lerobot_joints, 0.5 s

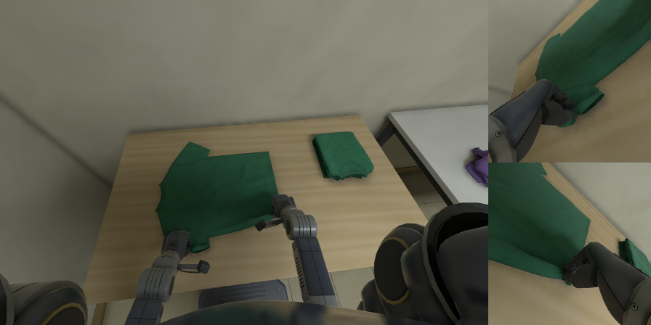R joints 26 -30 -21 106 -6 -41 -7, 338 -158 816, 0 0 -100, 100 0 0, 0, tips 15 39 126, 21 52 126, 3 51 126, -13 47 121, -27 49 110. L joints -2 -45 -4 112 -11 -31 12, 250 175 816, 0 0 -100, -100 0 0, 0, tips 16 -40 125, 21 -52 126, 5 -49 126, -12 -47 122, -27 -49 110. Torso joints 698. Base. Camera 100 -8 1547, 55 -6 -83, -11 -99 0
{"right_j1.pos": 25.7, "right_j2.pos": -29.6, "right_j3.pos": -21.3, "right_j4.pos": 105.6, "right_j5.pos": -6.1, "right_j6.pos": -40.9, "right_j7.pos": -7.1, "right_grip.pos": 0, "right_thumb_x.pos": 14.8, "right_thumb_y.pos": 38.6, "right_thumb_z.pos": 125.7, "right_index_x.pos": 21.3, "right_index_y.pos": 51.5, "right_index_z.pos": 126.0, "right_middle_x.pos": 3.0, "right_middle_y.pos": 51.5, "right_middle_z.pos": 125.9, "right_ring_x.pos": -12.6, "right_ring_y.pos": 47.1, "right_ring_z.pos": 121.3, "right_little_x.pos": -27.2, "right_little_y.pos": 49.3, "right_little_z.pos": 109.6, "left_j1.pos": -2.1, "left_j2.pos": -45.0, "left_j3.pos": -4.3, "left_j4.pos": 112.3, "left_j5.pos": -10.9, "left_j6.pos": -30.7, "left_j7.pos": 11.7, "left_grip.pos": 0, "left_thumb_x.pos": 15.5, "left_thumb_y.pos": -40.1, "left_thumb_z.pos": 125.3, "left_index_x.pos": 21.4, "left_index_y.pos": -51.7, "left_index_z.pos": 126.1, "left_middle_x.pos": 5.4, "left_middle_y.pos": -49.4, "left_middle_z.pos": 126.0, "left_ring_x.pos": -12.5, "left_ring_y.pos": -47.3, "left_ring_z.pos": 121.9, "left_little_x.pos": -27.2, "left_little_y.pos": -48.9, "left_little_z.pos": 109.7, "t1.pos": 698.1, "forward.pos": 0.0, "left.pos": 0.0, "turn_left.pos": 0.0}

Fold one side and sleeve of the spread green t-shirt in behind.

{"right_j1.pos": 26.2, "right_j2.pos": -28.7, "right_j3.pos": -22.2, "right_j4.pos": 105.7, "right_j5.pos": -6.9, "right_j6.pos": -43.3, "right_j7.pos": -6.3, "right_grip.pos": 0, "right_thumb_x.pos": 20.7, "right_thumb_y.pos": 82.4, "right_thumb_z.pos": 100.7, "right_index_x.pos": 18.0, "right_index_y.pos": 27.0, "right_index_z.pos": 114.1, "right_middle_x.pos": 4.9, "right_middle_y.pos": 39.2, "right_middle_z.pos": 119.3, "right_ring_x.pos": -12.5, "right_ring_y.pos": 47.2, "right_ring_z.pos": 121.2, "right_little_x.pos": -27.2, "right_little_y.pos": 49.3, "right_little_z.pos": 109.6, "left_j1.pos": -3.8, "left_j2.pos": -43.8, "left_j3.pos": -3.3, "left_j4.pos": 113.3, "left_j5.pos": -9.0, "left_j6.pos": -33.7, "left_j7.pos": 10.9, "left_grip.pos": 0, "left_thumb_x.pos": 21.0, "left_thumb_y.pos": -82.4, "left_thumb_z.pos": 100.9, "left_index_x.pos": 18.7, "left_index_y.pos": -27.9, "left_index_z.pos": 114.4, "left_middle_x.pos": 4.7, "left_middle_y.pos": -36.8, "left_middle_z.pos": 119.1, "left_ring_x.pos": -12.5, "left_ring_y.pos": -48.0, "left_ring_z.pos": 121.9, "left_little_x.pos": -27.1, "left_little_y.pos": -49.3, "left_little_z.pos": 109.7, "t1.pos": 697.8, "forward.pos": 0.0, "left.pos": 0.0, "turn_left.pos": 0.0}
